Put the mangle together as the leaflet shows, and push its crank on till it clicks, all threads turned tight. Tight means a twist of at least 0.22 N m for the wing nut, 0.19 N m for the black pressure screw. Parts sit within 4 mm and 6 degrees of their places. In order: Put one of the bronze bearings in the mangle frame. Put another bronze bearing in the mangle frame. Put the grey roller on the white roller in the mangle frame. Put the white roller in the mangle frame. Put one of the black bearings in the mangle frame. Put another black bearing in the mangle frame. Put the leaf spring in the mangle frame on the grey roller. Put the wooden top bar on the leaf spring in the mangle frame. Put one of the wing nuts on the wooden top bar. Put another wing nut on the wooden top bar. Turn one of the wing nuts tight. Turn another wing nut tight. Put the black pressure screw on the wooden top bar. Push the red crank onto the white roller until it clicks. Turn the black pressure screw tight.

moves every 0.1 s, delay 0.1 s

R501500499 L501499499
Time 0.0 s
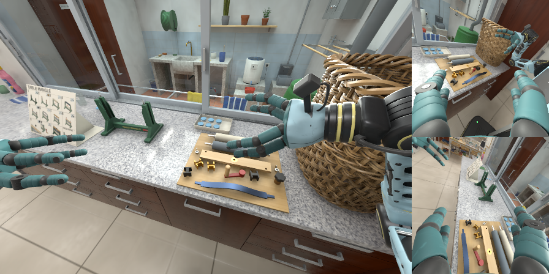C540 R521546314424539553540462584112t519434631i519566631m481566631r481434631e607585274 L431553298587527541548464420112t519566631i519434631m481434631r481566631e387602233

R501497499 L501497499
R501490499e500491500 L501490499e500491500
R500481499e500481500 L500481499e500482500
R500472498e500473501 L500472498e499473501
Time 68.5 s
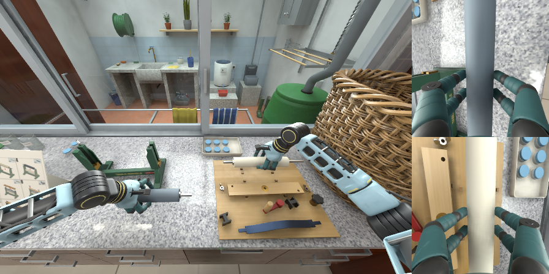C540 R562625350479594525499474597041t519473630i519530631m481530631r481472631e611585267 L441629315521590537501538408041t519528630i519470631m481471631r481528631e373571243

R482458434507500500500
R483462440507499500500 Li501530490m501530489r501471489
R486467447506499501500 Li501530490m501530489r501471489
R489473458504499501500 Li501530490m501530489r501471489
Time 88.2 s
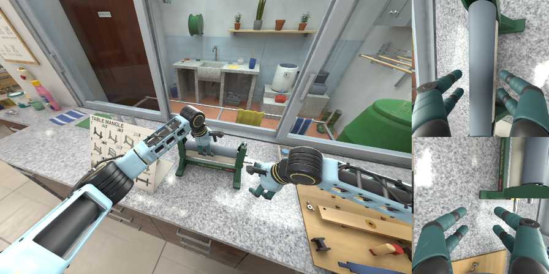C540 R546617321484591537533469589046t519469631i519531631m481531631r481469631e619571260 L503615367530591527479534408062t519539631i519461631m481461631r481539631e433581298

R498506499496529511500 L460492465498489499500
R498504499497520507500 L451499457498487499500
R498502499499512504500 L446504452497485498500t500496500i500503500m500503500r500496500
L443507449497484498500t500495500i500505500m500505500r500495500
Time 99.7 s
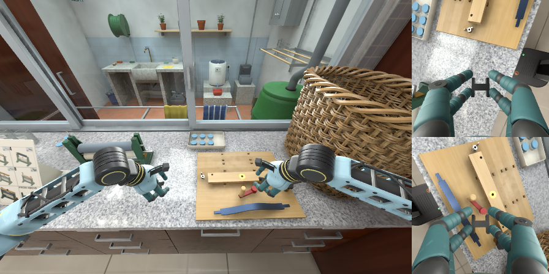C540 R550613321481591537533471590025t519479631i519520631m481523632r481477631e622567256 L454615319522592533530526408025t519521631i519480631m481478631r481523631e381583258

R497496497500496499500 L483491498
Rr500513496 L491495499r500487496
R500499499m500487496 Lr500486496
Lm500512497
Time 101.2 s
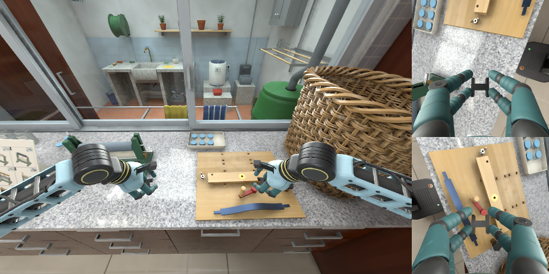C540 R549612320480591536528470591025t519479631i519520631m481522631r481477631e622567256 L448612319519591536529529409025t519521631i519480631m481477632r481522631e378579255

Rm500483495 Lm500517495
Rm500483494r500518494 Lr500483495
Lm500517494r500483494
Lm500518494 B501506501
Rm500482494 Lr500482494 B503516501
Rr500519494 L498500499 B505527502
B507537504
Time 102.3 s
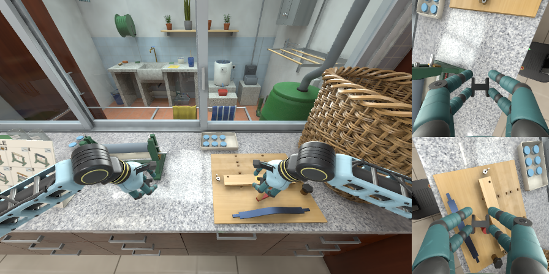C540 R549612320480591536528470591025t519479631i519520631m481522631r481478631e619567257 L448612319519591536529529409025t519521631i519480631m481478631r481522631e374579255

Lm500520493 B511563506
Rm500480493r500521493 Lr500480493 B511562506
B511560506
B510554505
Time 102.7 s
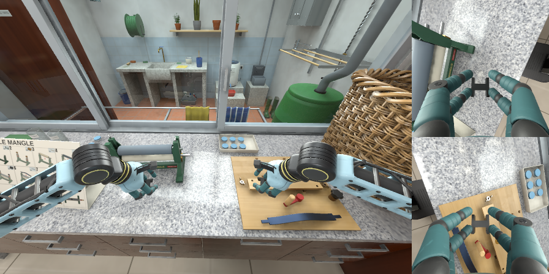C540 R549612320480591536528470591025t519479631i519520631m481522631r481478631e619567257 L449612319519591536529529409025t519521631i519480631m481478631r481522631e375580255

R501500499r500521492 Lm500521492r500480492 B508547504
Rm500479492r500522492 Lr500479492 B506539504
B505529503
B504517502
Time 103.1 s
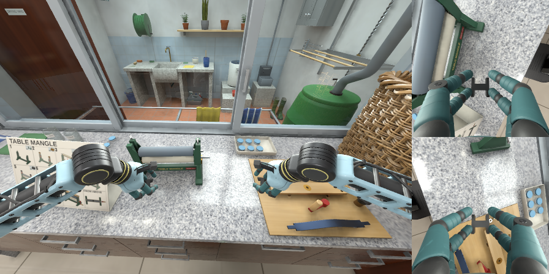C540 R550612320481591536528470591025t519479631i519520631m481522631r481478631e623567256 L449612318519591536529529409025t519521631i519480631m481478631r481522631e379580255

Lm500522492 B502507501
Rm500478492r500523492
Rr500523491 Lr500478492
hold
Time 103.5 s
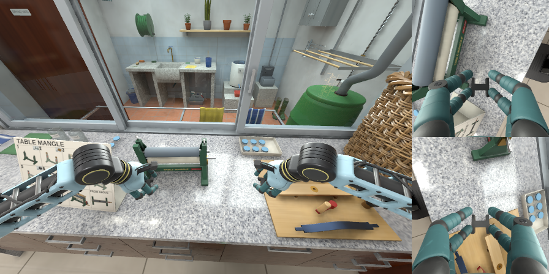C540 R549612320480591536528470591025t519479631i519520631m481522631r481478631e622567256 L449612319519591536529529409025t519521631i519480631m481478631r481522631e378580255

Lm500523491r500478491
Rm500477491
Rr500524491
Lr500477491
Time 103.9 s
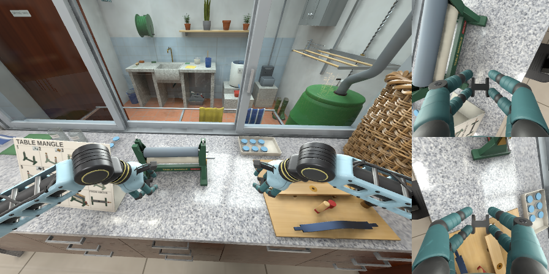C540 R549612320480591536528470591025t519479631i519520631m481522631r481478631e623567256 L449612319519591536529529409025t519521631i519480631m481478631r481522631e379580255

Lm500524491
Rr500524490
Rm500476491
Rr500525490 Lm500524490
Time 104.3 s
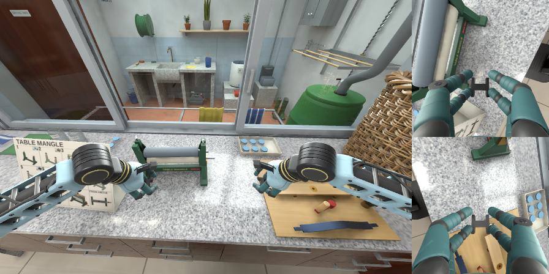C540 R549612320480591536528470591025t519479631i519520631m481522631r481478631e622567256 L449612319519591536529529409025t519521631i519480631m481478631r481522631e378580255

Rm500476490 Lm500525490r500476490
hold
Rm500475490
R498497500500502500500 L500496499500499500500
R495492503500504501500r500526489 L500490499500496499500
R489485509500509502500 L500479499500492498500m500526489r500475490
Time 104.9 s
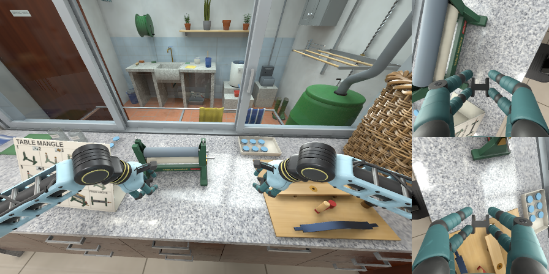C540 R549612320480591536529470591025t519479631i519520631m481522631r481478631e622568257 L449611319519591536530529409025t519521631i519480631m481478631r481522631e378580256

R482476515501514504500 L500467498500488497500
R474467521501520506500m500474489 L500453499501483496500
R467457527502525507500 L499441500501479495500
R462451532502529509500 L496436504501475493500r500475489e511486531
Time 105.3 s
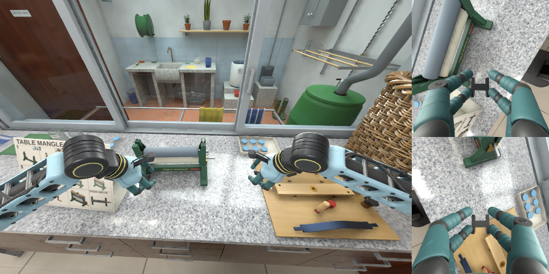C540 R543604326482590539545472585025t519479631i519520631m481522631r481478631e616572269 L449600319517591539544528415025t519521631i519480631m481478631r481522631e380579261

R458447535502532510500r500527489 L492438511501473492500m500527489e507474528
R455450536503533511500 L486447522502471491500r500474489e504471522
R452457538504533512500m500473489r500527488 L480459533502471491500e505478518
R450468540505533512500 L473472544503471490500m500527488e505488513
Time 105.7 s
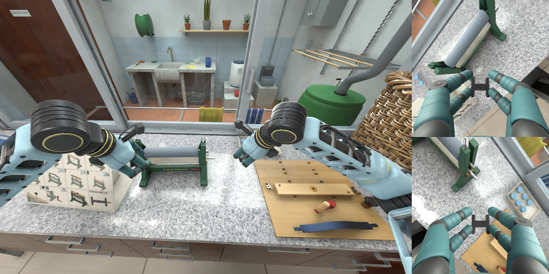C540 R528586339488588547577478560025t519479631i519520631m481522631r481478631e598571288 L445580325511589545573523435025t519521631i519480631m481478631r481522631e382571268

R447480543505533513500 L468484554504472490500
R446493544506532514500m500473488 L464493562504472490500m500528488
R446503545506531514500r500528488e440497522 L461498566505472490500r500473489
R451508541507527513500m500472488e447498515 L463505562505472489500
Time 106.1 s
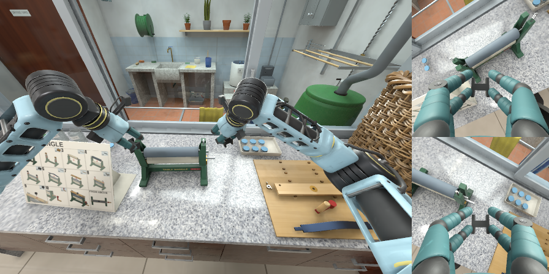C540 R513582352494585553594488531025t519479631i519520631m481522631r481478631e578568299 L436576342508587549589516458025t519521631i519480631m481478631r481522631e385570272

R459510535506523511500 L467511556506473489500
R469508526506517509500 L473516545506475490500r500473488
R479506517504512507500 L480520534506479492500m500529487
R489503510 L487520522505483494500
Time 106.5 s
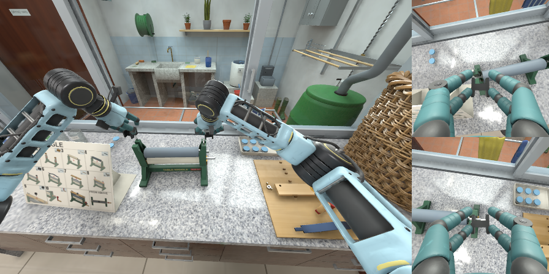C540 R500585364498581558600498506025t519479631i519520631m481522631r481478631e565568302 L425579360503584554599505487025t519521631i519480631m481478631r481522631e388573274

R496502505502503502500m500471487r500529487 L493520511504488495500r500472488
L498515504503492497500
R501500499
Lm500530487
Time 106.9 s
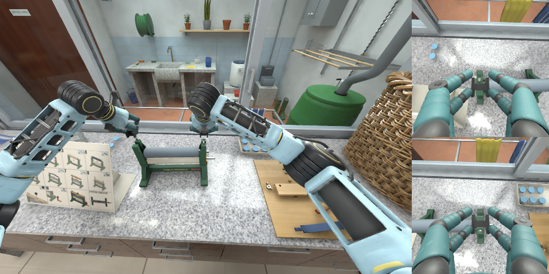C540 R497586366499580560600500501025t519479631i519520631m481522631r481478631e563568302 L422586364500582558600500501025t519521631i519480631m481478631r481522631e388575274

hold
Rm500470487
Rr500530487
Rm500470486 Lm500530486r500471487
hold
Rr500530486 Lm500531486
Rm500469486
R502499499 L502499498
R503499499 L502498498r500470487
Rr500531486
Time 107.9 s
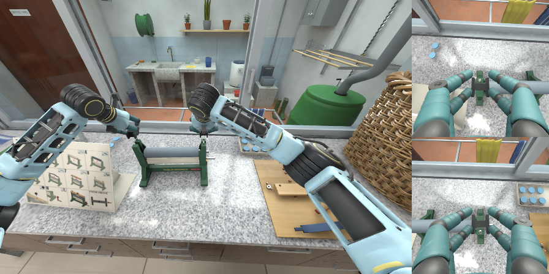C540 R497586366499580560600500501025t519479631i519520631m481522631r481478631e563568302 L422586364499581558600500501025t519521631i519480631m481478631r481522631e388576273

R502499498 L502498498
Rm500469485 Lm500532485r500470486
Rm500468485
hold
L501500499r500469486
R501502498r500532485 L501503499
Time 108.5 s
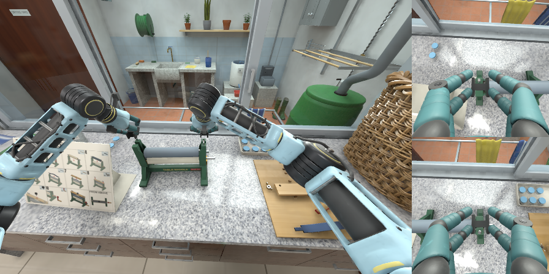C540 R498586366499580560600500501025t519479631i519520631m481522631r481478631e563568302 L422586364499581558600500501025t519521631i519480631m481478631r481522631e388576274

R501506497 L501507498
R501513497501500501500 L500513498m500533485
R500518496m500467484 L500517498
R500521496 L500519498501499500500
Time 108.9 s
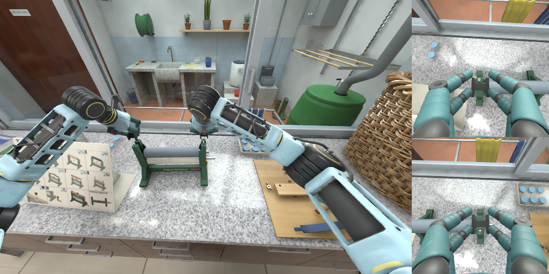C540 R498588366499580560600501501025t519479631i519520631m481522631r481478631e564571302 L422589364499581558600500501025t519521631i519480631m481478631r481522631e387577272

R500520496501499500500 L501518497m500533484r500468485
R500517497 L501515498
R501512498r500533484 L501511498
R501508498 L501507499
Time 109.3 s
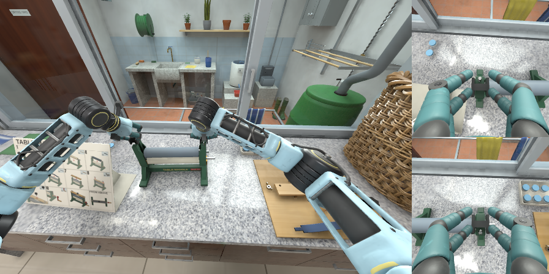C540 R497595365498579561600501502025t519479631i519520631m481522631r481478631e565574301 L422595364499581559600500502025t519521631i519480631m481478631r481522631e386579270

R502505499m500466484 L501504498
Lm500534484
Rm500466483 L501500498
Lr500467485
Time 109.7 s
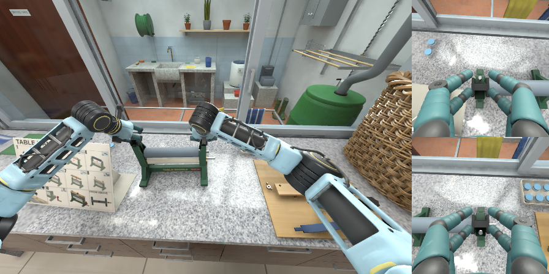C540 R497597365498579561600501502025t519479631i519520631m481522631r481478631e565575301 L422597364499581559600500502025t519521631i519480631m481478631r481522631e386579270

R501499498 Lr500467484
Rr500534484 Lm500534483
hold
Rm500465483r500534483
Lr500466484
R501501498 L502501498m500535483
R501504498m500465482 L502504498
R501510499r500535483e501501500 L501510498r500466483
R502516499 L501515499
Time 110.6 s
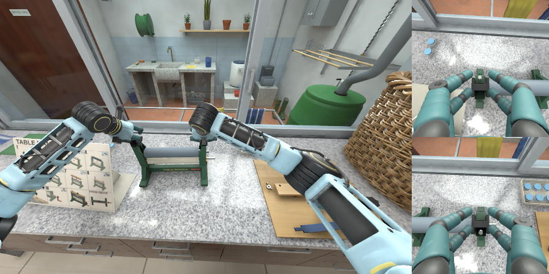C540 R497598365498579561600501502025t519479631i519520631m481522631r481478631e565575301 L422598364499581559600500502025t519521631i519480631m481478631r481522631e386580269

R502521499 L501520499
R502523498 L501523499m500535482
R501522498 L501521498r500465483e499503496
R501518498m500464482r500535482 L501518498m500536482
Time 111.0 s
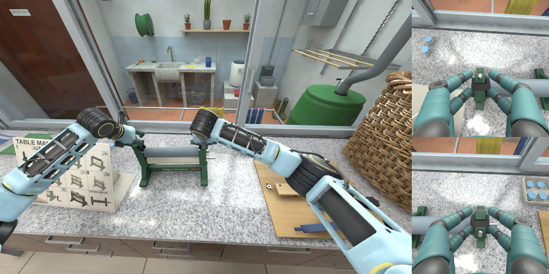C540 R497604365498579561600501502025t519479631i519520631m481522631r481478631e566578300 L422604364499581559600500502025t519521631i519480631m481478631r481522631e386581268

R501513498 L501512498
R501508498 L502507498
Rm500464481r500536482 L502504498r500465482
hold
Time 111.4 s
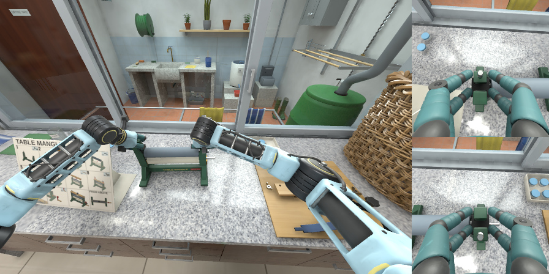C540 R497609365498579561600501502025t519479631i519520631m481522631r481478631e566580299 L422609364499581559600500502025t519521631i519480631m481478631r481522631e386582267

hold
Lm500536481r500464482
hold
Rm500463481r500536481 Lm500537481
Rt500493500i500508500m500470484r500530484 Lt500507500i500492500m500531484r500470485
Rt500488500i500513500m500475487r500524487 L501498498t500512500i500487500m500525488r500476488
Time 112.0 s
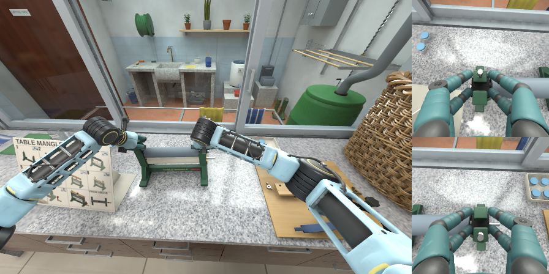C540 R497609365498579561600501502027t519478631i519521631m481522631r481478631e566580299 L422609364499581559600500502027t519522631i519479631m481478631r481522631e386582267

R501499497m500477488r500522488 L501498497m500523488r500478488
Rm500479489r500521489 Lm500521489r500480489
Ri500503500m500481490r500519491 Lm500519490r500482491
Rm500483491r500517492 Lm500517491r500484492
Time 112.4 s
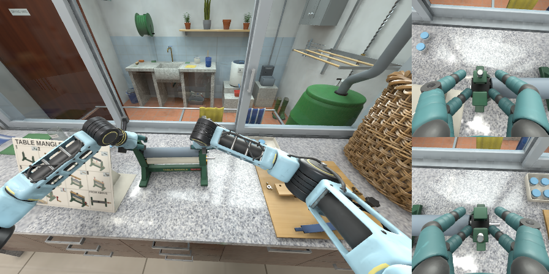C540 R497609365498579561600501502049t519468631i519533631m481522629r481478629e566580298 L422609364499581559600500502049t519533631i519467631m481478630r481522629e385582266

R502497495m500485493r500515493 Lm500516493r500485494
R502496493m500486494r500514494 L502496494m500514494r500487495
R502494490m500488496r500512496 L502494490m500512496r500489496
R502491483m500490497r500510497 L502490483m500510497r500491497
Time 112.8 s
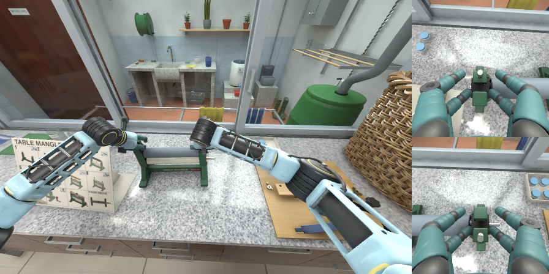C540 R497609364498579561600501502049t519467631i519533631m481522629r481477629e567580297 L422609363499581559600500502050t519533631i519467631m481477629r481522629e385582265

R503487474m500492498r500508498 L502487474500501500500m500509498r500493498
R506485465500499499500m500494498r500507498 L504485464499503501500m500507498r500495498
R511487461499497498500m500505502r500498501e516498498 L508488459498506503500m500498501r500507502
R521493461497492496500m500514504r500488503 L515495456496512505500m500488503r500514504
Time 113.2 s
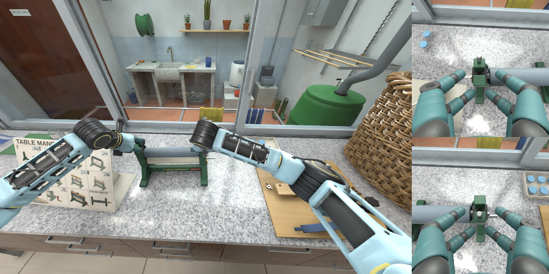C540 R498605356498579561600500503049t519467631i519533631m481517627r481484627e570580299 L423605355500581559600501499050t519533631i519467631m481483627r481518627e381579261

R533499461495487493500m500515504r500485504 L522504453494519508500m500485504r500515504
R547508461493481490500m500512502r500486503 L532514448492528512500m500487503
R557513460493477489500m500507501 L539521445491535514500m500492501
R564519459492473487500e570496464 L543526444490539515500
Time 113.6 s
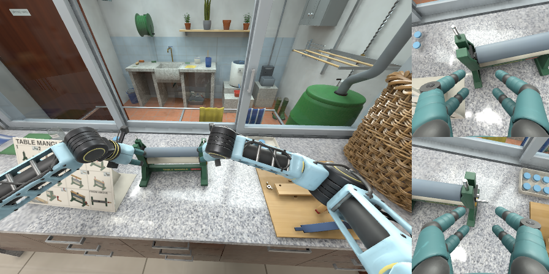C540 R511606343494583556597492522049t519467631i519533631m481531631r481469631e586581293 L432608339505585553596511473050t519533631i519467631m481469631r481532631e377575255

R568521459492471487500e572490455 L543528447491540514500
R569523460492470487500e570485447 L538526454492536511500
R567522462492470489500e565481440 L531521463494530508500
R560520465493473490500e555478441 L521514474495521505500
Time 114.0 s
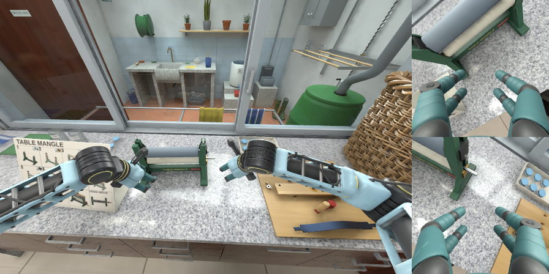C540 R534615329488588546581482556049t519467631i519533631m481533631r481467631e608577277 L445617322512590541572520434050t519533631i519467631m481467631r481532631e377576254

R551517470494476492500 L513509484497513503500
R539513477496482494500
R527509484497487496500 L502502496
R516505491
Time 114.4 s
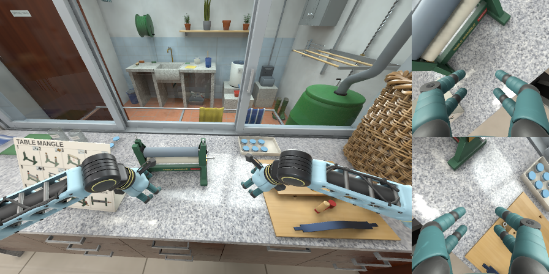C540 R545618322486591540567480571049t519467631i519533631m481533631r481467631e619570262 L447619320514591538566520428050t519533631i519467631m481467631r481532631e377577255

hold
hold
hold
hold
hold
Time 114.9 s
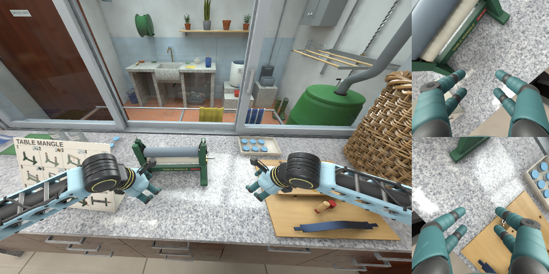C540 R547619321485591538565480573049t519467631i519533631m481533631r481467631e621569260 L447619320514591538566520428050t519533631i519467631m481467631r481532631e377577255

hold
R499500499 L499500499
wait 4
B500498500
B499492500
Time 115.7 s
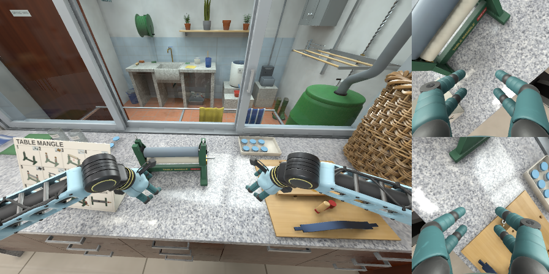C540 R547619321485591538565480573049t519467631i519533631m481533631r481467631e621570260 L447619320514591538566520428050t519533631i519467631m481467631r481532631e377577254

B498484499
B497477498
B496469498
B496462498
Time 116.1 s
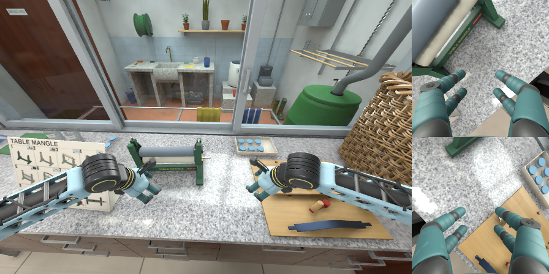C540 R548619321486591538565480573049t519467631i519533631m481533631r481467631e622569260 L447619319514591538566520428050t519533631i519467631m481467631r481532631e378577255

B495455497
R501500499 B494450496
B493445496
B493440497
